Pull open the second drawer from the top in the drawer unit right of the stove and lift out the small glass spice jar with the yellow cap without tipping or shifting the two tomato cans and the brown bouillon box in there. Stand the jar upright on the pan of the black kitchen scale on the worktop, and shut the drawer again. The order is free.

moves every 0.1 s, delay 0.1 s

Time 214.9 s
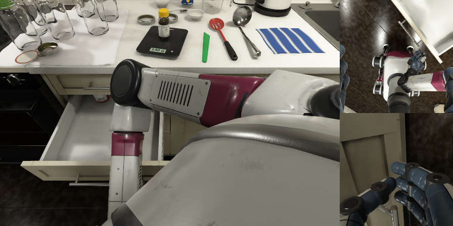C551 R475660297500577564500564423000t500491645i523502646m500506647r477503646e483568324 L413540295500600500571500571126t500576645i523426647m500426647r477426647e446464224

R500501508
hold
hold
hold
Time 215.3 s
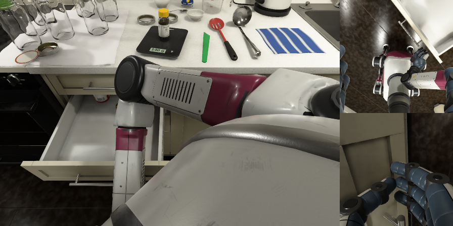C551 R475662302500577564500564423000t500491645i523502646m500506647r477503646e484568327 L413540295500600500571500571126t500576645i523426647m500426647r477426647e446465224

R500500504501500500500
R500500509
R500500512501500500500
R500500513501500500500
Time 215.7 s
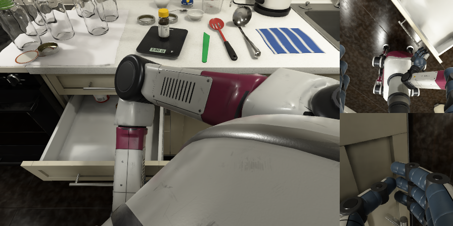C551 R475662304500576565500565424000t500491645i523502646m500506647r477503646e484567327 L413540295500600500571500571126t500576645i523426647m500426647r477426647e446465225

R500500514502500500500
R500501519503500500500t500510495i500495498m500491496r500495498
R500501527503500500500t500518490i500490495m500485493r500490495e508494510
R500501533503500500500t500522486i500488494m500482491r500488494e511492513
